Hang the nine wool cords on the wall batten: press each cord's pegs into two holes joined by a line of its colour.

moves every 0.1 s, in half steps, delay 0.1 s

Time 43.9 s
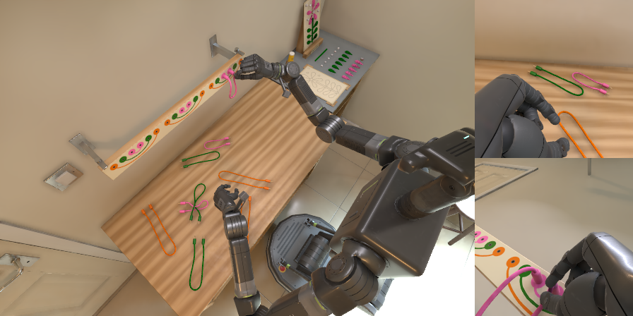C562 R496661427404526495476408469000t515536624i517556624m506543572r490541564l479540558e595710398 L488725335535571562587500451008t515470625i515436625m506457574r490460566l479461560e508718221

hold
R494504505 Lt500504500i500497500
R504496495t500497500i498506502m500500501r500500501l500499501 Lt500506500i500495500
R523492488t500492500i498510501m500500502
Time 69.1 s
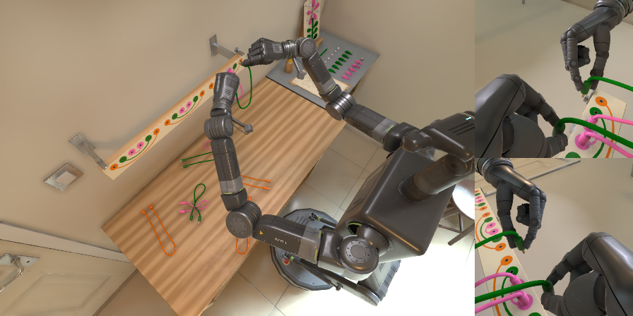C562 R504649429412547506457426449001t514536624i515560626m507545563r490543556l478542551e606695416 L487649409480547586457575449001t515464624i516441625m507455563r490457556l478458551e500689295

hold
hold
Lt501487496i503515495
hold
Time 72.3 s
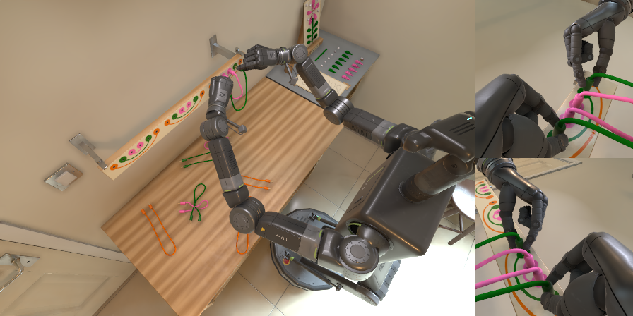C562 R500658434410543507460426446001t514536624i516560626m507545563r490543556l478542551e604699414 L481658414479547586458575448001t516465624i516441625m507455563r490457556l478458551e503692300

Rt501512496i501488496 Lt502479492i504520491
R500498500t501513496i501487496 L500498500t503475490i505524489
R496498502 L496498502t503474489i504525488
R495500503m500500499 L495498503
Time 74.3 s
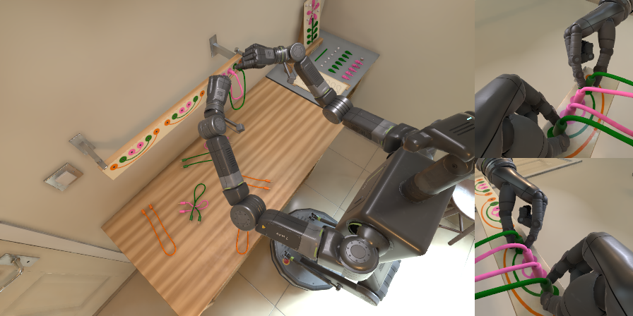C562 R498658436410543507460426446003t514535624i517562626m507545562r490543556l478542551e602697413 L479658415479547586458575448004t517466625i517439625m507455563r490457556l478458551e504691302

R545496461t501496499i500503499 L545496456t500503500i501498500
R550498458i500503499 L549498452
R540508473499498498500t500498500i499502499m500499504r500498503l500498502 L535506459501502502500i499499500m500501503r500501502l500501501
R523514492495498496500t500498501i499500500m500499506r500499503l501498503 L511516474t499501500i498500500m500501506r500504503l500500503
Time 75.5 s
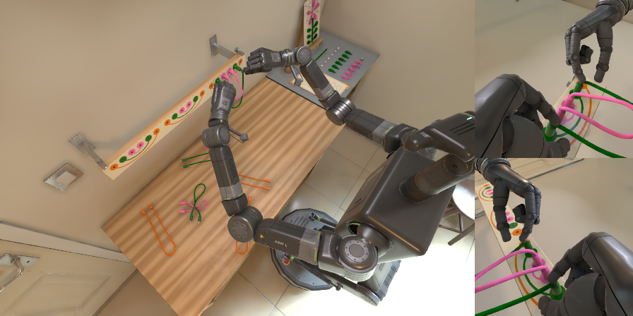C562 R504661433412547505457426449008t515530624i516563625m506543574r490541565l479539559e608702415 L483661408480548586456574449008t515470625i516438625m506457574r490460565l478461559e502696293

R486500512r500499501 L483498511
R485502515 L480502513
R482504518i498504501 L473506514i498496501
R479506520 L471510517i498495501
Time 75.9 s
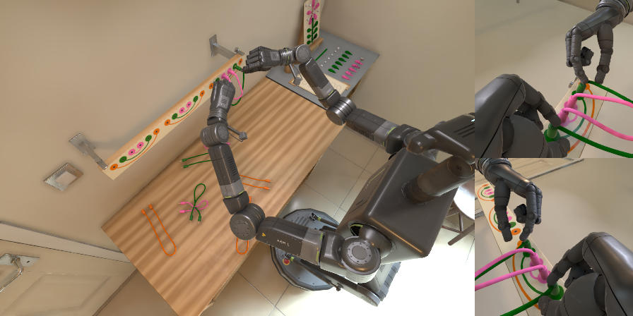C562 R503660434412547505458426448006t515530624i516560624m507543574r490540566l479539559e606700414 L483660409481547586455574450007t515470625i516439625m506457574r490460566l478461559e502695296

R477510521i497507502 L471512517
R477512521i497509502 L471512517i497494501
Ri497511503 Li497493501
Ri496512503
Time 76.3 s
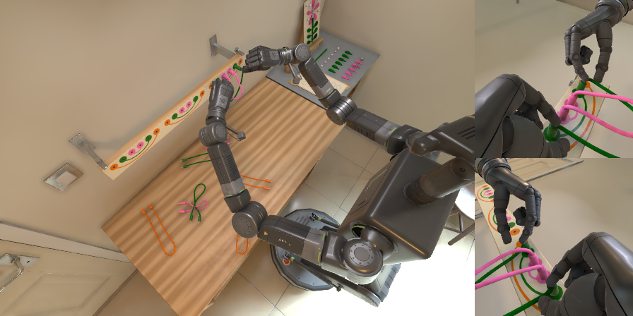C562 R503660434411546504459426448005t515530624i517557623m506543574r490540566l479539559e605699414 L482660410481547586455574450008t515470625i516439625m506457574r490460566l478461559e503694298

R480512522i496514503 Li497493502
Ri496515503 Li496493502
Ri495516504 Li496493502
Ri495516504 Li496493501
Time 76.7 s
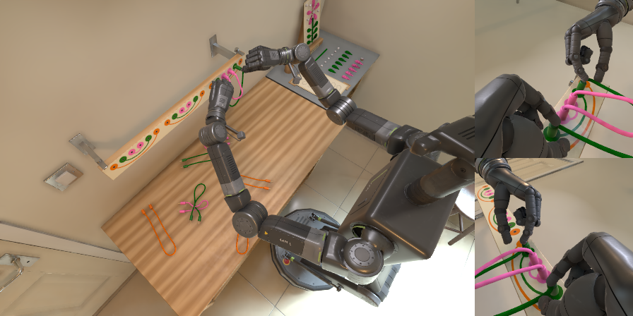C562 R503660434411546504459426448005t515530624i516558623m506544574r490540566l479539559e604699414 L482660410481547586455574450008t515470625i516438625m506457574r490460566l478461559e503694298

Ri495517504 Li496492501
Ri495519503
Ri495518502
Ri495515501 Li496491502
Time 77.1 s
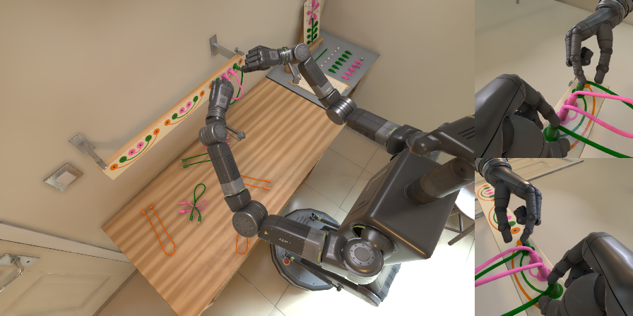C562 R503660435412546504459426448008t515530624i516563626m506544574r490540566l479539559e604698414 L482660410481547586455574450008t515470625i515438625m506457574r490460566l478461559e503694299

hold
Li496490502
Li496490501
Li496489501
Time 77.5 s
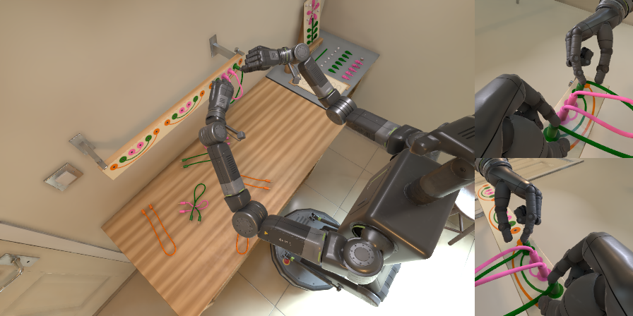C562 R503660435412546504459426447008t515530624i515563626m507544574r490540566l479539559e604698414 L482660410481547586455574450008t515470625i515438626m506457574r490460566l478461559e503694298

R490504507 L485506506
R507500492i494514501 L501502493
R516498483i495513501 L514498484
R518494482 L519496481
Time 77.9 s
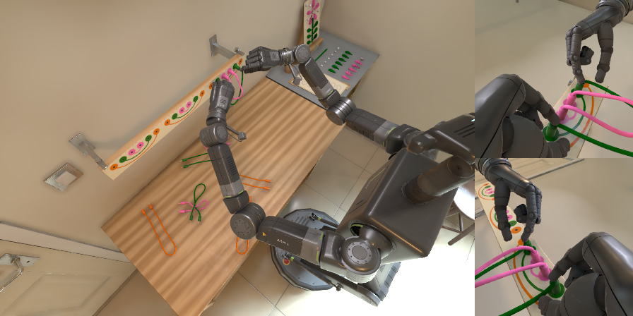C562 R504661434412547505457426448011t515530624i514569627m507544575r490540566l479539559e606700414 L482661409480547586456574449009t515470625i515435626m506456575r490460566l478461559e503695296

R511494490i498499499 L523494479e491504473
R502496499i501489498 L524494481i498498500e492500480
R495496503i502488498 L519494484i501506499
R491496505i501491499 Li501508499
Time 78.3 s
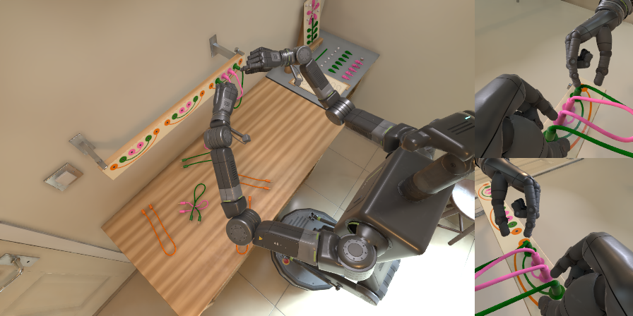C562 R504661434412547506457426449011t515530624i514570626m507543574r490540566l479539559e608702415 L486660406480547586456574449013t515470625i514428627m506457575r490460566l478461559e500696291

R489498506 Li501507499
R489500506
R488502508i500499500 L502498499
R487504514
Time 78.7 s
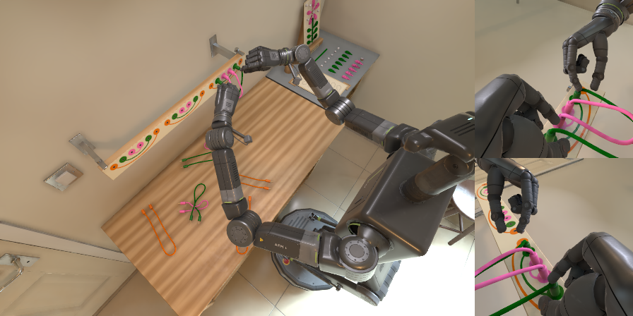C562 R503660434412547505458426448008t515530624i515563625m507543574r490540566l479539559e606701414 L486660406480547586456574449009t515470625i515436626m506457574r490460566l478461559e500696290

R487506514
R487508514
hold
Ri498504501
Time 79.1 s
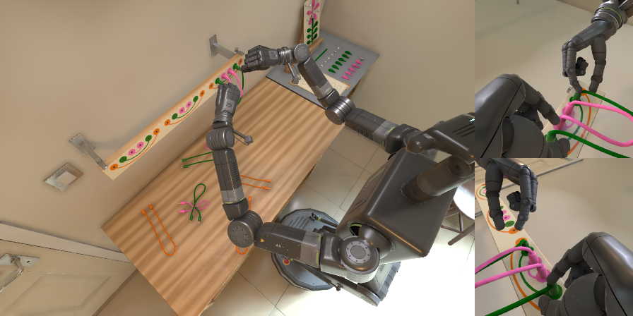C562 R502660435412546505458425448006t515530624i516560624m507543574r490540566l479539559e605699414 L487660405480547586456574449009t515470625i515436626m506457574r490460566l478461559e501696290

Ri498504502
Ri498505502
Ri497506502
Ri497507502
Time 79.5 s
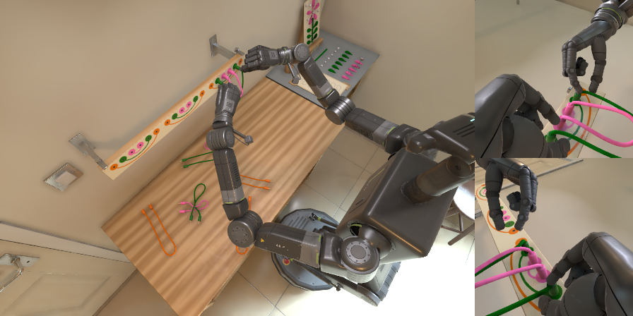C562 R502660435411546504458425448006t515530624i516560625m507543574r490540566l479539559e605699414 L487660405480547586456574449009t515470625i515436626m506457574r490460566l478461559e501696290

Ri497507502
Ri497508502 L493502504
L490504507
Ri497509501 L488504508
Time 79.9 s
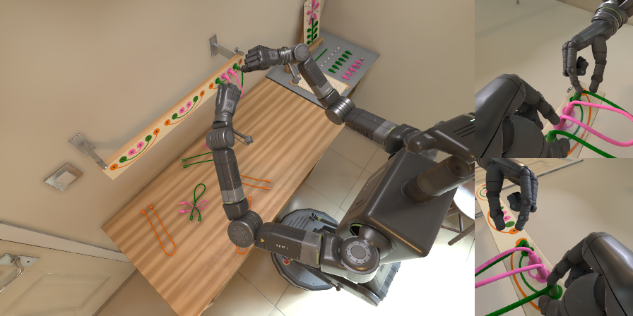C562 R502660435412546504458425448006t515530624i516560625m507543574r490540566l479539559e605699414 L487660405480547586456574449009t515470625i515436626m506457574r490460566l478461559e500696290

Ri497510501
hold
Ri496510502
hold
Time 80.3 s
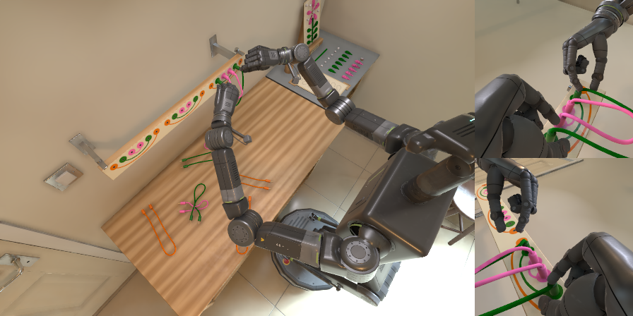C562 R502660435412546504458426448007t515530624i516561624m507544574r490540566l479539559e605699414 L486660406480547586456574449009t515470625i515436626m506457574r490460566l478461559e501696291

Ri496511502
Ri496511502
hold
Ri496511503
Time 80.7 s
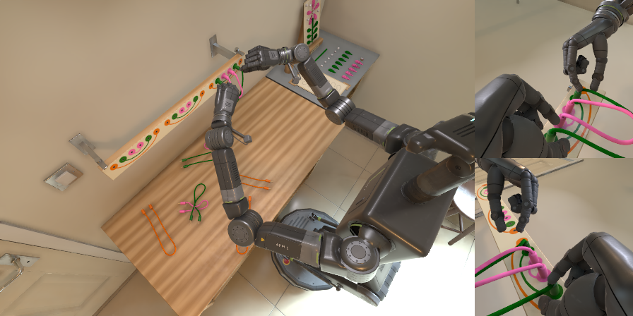C562 R502660435412546504458426448007t515530624i515562625m507544574r490540566l479539559e605699414 L486660406480547586456574449009t515470625i515436626m506457574r490460566l478461559e501696291

Ri496512503
hold
hold
Ri496513501
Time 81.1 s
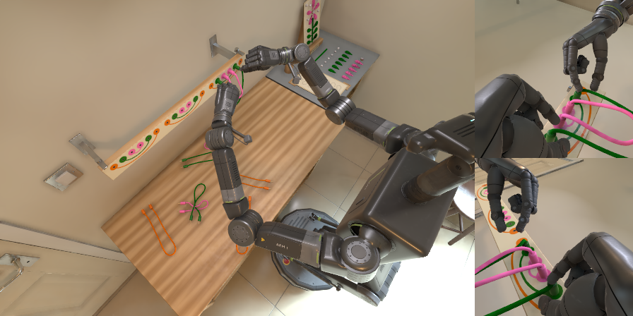C562 R503660435412546504458426448007t515530624i515562626m507544574r490540566l479539559e605699414 L486660406480547586456574449009t515470625i515436626m506457574r490460566l478461559e501696291

hold
hold
hold
hold
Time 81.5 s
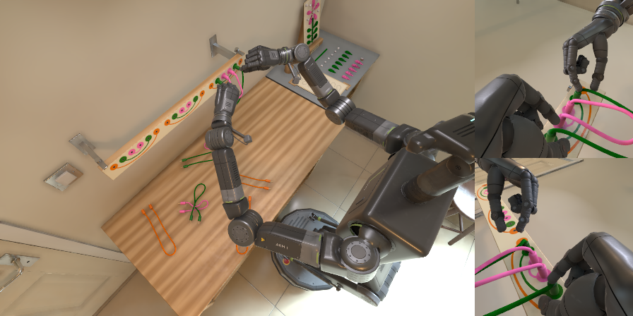C562 R502660435412546504458426448008t515530624i515563625m507544575r490540566l479539559e605699414 L486660406480547586456574449009t515470625i515436626m506457574r490460566l478461559e501696291

Ri496513502
hold
hold
hold
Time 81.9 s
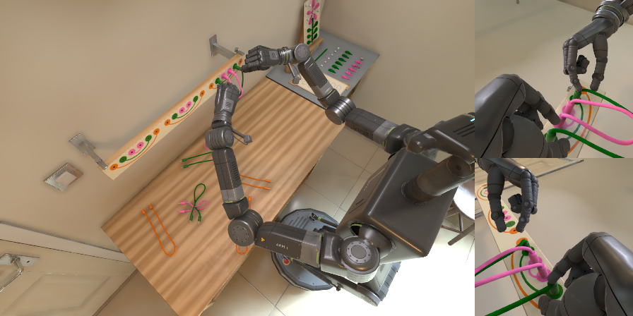C562 R502660435412546504458426448008t515530624i515563625m507544575r490540566l479539559e605699414 L486660406480547586456574449009t515470625i515436626m506457574r490460566l478461559e501696291

hold
hold
Ri496513502
hold
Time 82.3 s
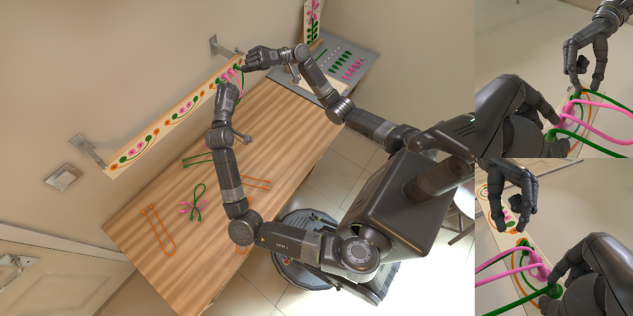C562 R503660435412546504458426448008t515530624i515563625m507544575r490540566l479539559e605699414 L486660406480547586456574449009t515470625i515436626m506457574r490460566l478461559e501696291

hold
hold
hold
R491500505t500495500i496519501 Lt500504500i500496500
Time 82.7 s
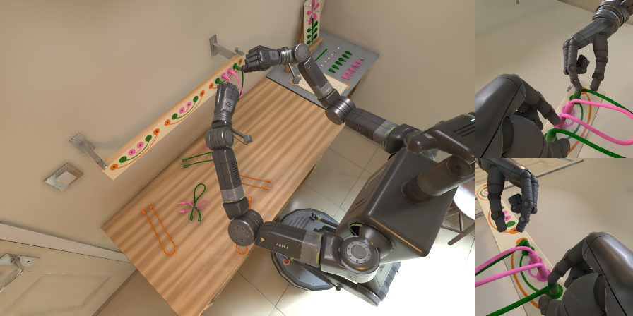C562 R503660435412546504458426448008t515530624i515563625m507544575r490540566l479539559e605699414 L486660406480547586456574449009t515470625i515436626m506457574r490460566l478461559e501696291

R498496496t500494500i496521500 L495500498t500505500i500495500
R513496491i496521500 L504498482
R531494482496502497500t500497500i500502499 L519496459500502500500
R557490475488506495500i502489499 L537498431503508505500
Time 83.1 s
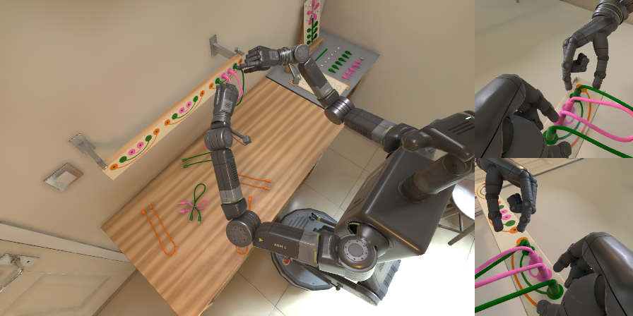C562 R503660434412547505457426449024t515525624i512584626m507544574r490540566l479539559e606700415 L485661404480548586457574449016t515475625i515432626m506457574r490460566l478461559e500696290

R569488469480510492500i502487499 L545506413506516511500
R569502469472514490500e562528515 L537530415505524513500
R562516472468516485500e563530512 L524554424506528515500
R556532478465516484500i500498500e559532505 L512574437506530515500
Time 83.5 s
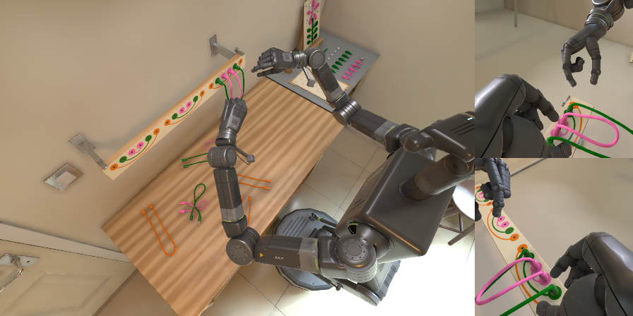C562 R517660429415553505449422464018t515524624i515571625m507543574r490540566l479539559e617706417 L494664389487544589446572456016t515475625i515431626m506457574r490460566l478461559e500703277

R549542481465514484500 L507582444506530515500
R544548481466514486500 L505584448503528514500
R542554481466516486500 L505588448501528515500
R538554482466516486500 L502588452501530515500
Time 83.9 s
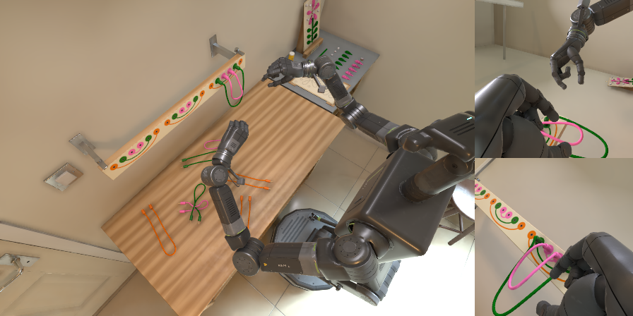C562 R526669425422563500438422489018t515524624i515570625m507543574r490540566l479539559e628713418 L496680378500541591431566470016t515475625i515431626m506457574r490460566l478461559e505715270

R536558483463516485500 L500588453500530518500
R533560485465516484500 L499588455498528519500e507512483
R532562488465516484500 L500588457494526519500
R531560486465516484500 L500588457492524520500
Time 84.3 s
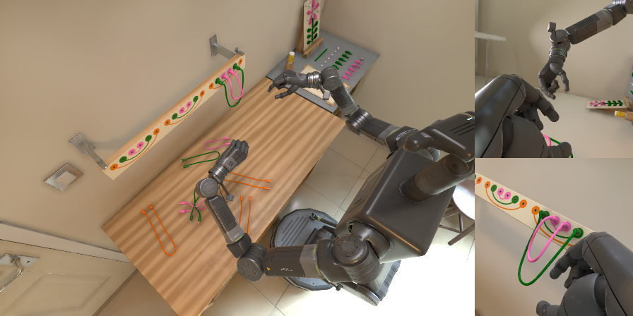C562 R534682422428569492430430514018t515524624i515570625m507543574r490540566l479539559e637721414 L496698368512542590419557485016t515475625i515431626m506457574r490460566l478461559e508720267

R531560486466516486500 L501586459493522522500
R531562486466516486500 L502588456491522522500
R530564489465516484500 L503586458491520525500
R530564489467516484500 L501586459489518526500
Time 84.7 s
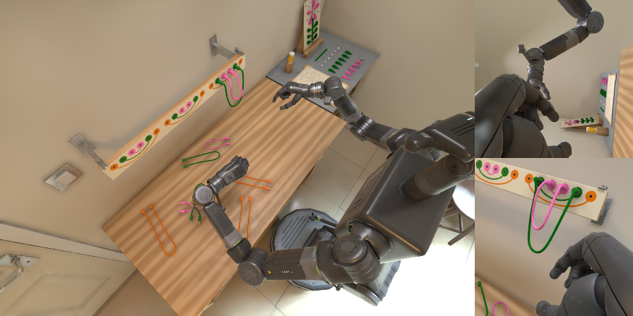C562 R540695419434573483427443538018t515524624i515570625m507543574r490540566l479539559e643728409 L497717360519549585410544495016t515475625i515431626m506457574r490460566l478461559e509722263

R529564487467516484500 L501586459489516526500e501498475
R529564487466516486500 L501586459490514528500
R529562487466516486500e521530467 L503586458491512530500
R530564489467516484500e521528467 L505586457491512530500
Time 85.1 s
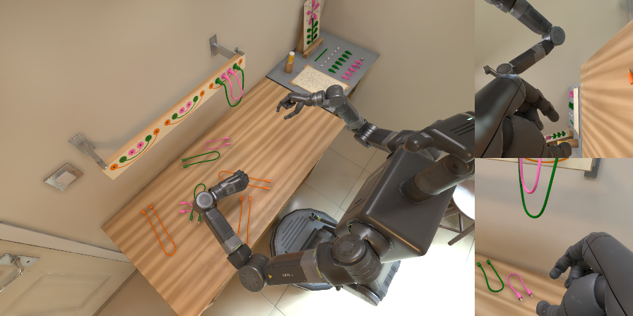C562 R546708417439575472427463558018t515524624i515570625m507543574r490540566l479539559e649733404 L497735351518558580403526503016t515475625i515431626m506457574r490460566l478461559e510722258

R530562489467516484500 L504584460492510529500
R527556491466516486500 L504576464493508526500
R522548491468516485500 L502564470495506521500
R517536493471514488500 L501546477
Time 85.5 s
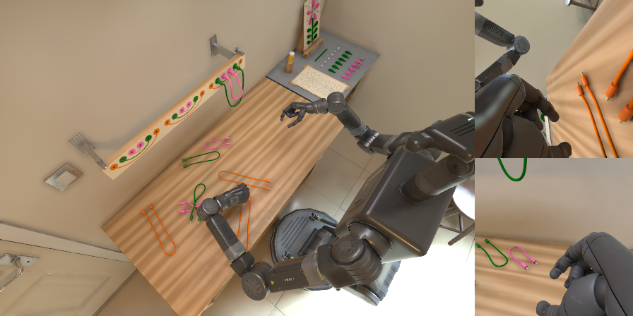C562 R551720414444573461432486572018t515524624i515570625m507543574r490540566l479539559e653738397 L497751344511565575401508508016t515475625i515431626m506457574r490460566l478461559e512724252

R512524496478510491500 L501532484
R506512499488506495500 L503516492
R502502499495502496500 L501504497
R500498500499500498500
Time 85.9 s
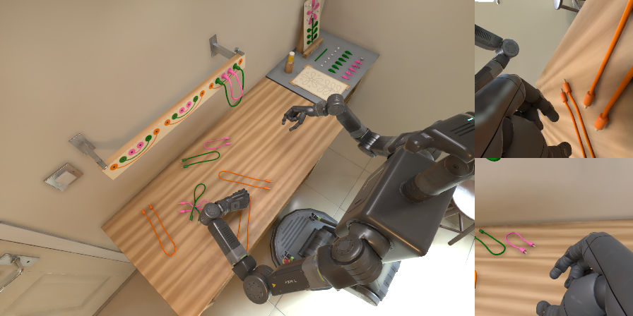C562 R553725414445571455436499577018t515524624i515570625m507543574r490540566l479539559e654740395 L497758341510565575401505509016t515475625i515431626m506457574r490460566l478461559e514725250

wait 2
R502498499
hold
L504496498
L507494496
hold
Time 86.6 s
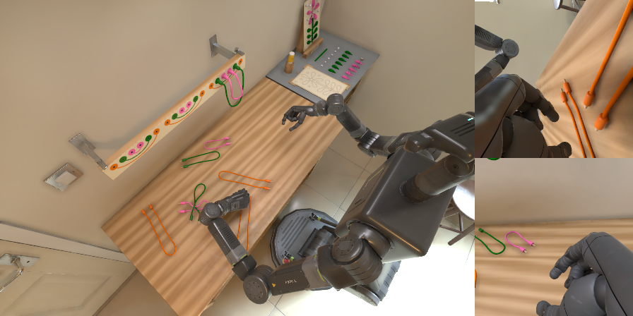C562 R553725414445571455436500577018t515524624i515570625m507543574r490540566l479539559e654740395 L497757341510566575401505509016t515475625i515431626m506457574r490460566l478461559e514725250

hold
hold
L500522500
L500546500
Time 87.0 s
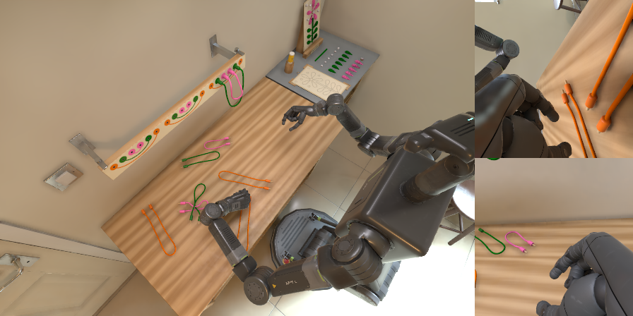C562 R553725414445571455436500577018t515524624i515570625m507543574r490540566l479539559e654740395 L498757340510566575401505509016t515475625i515431626m506457574r490460566l478461559e514725249

L502562499
L502562499
L502552499
L502536499
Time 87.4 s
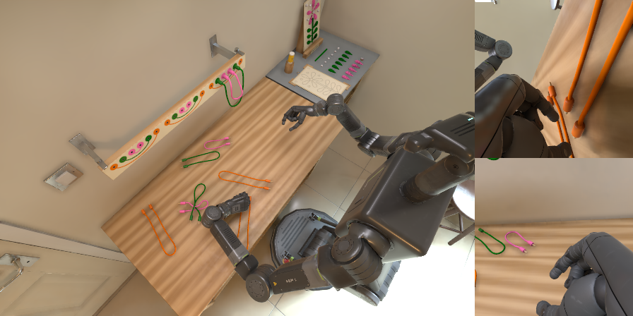C562 R553725414445571455436500577018t515524624i515570625m507543574r490540566l479539559e654740395 L498768340510565575401505509016t515475625i515431626m506457574r490460566l478461559e516728251

hold
L500504500
L500502500
hold
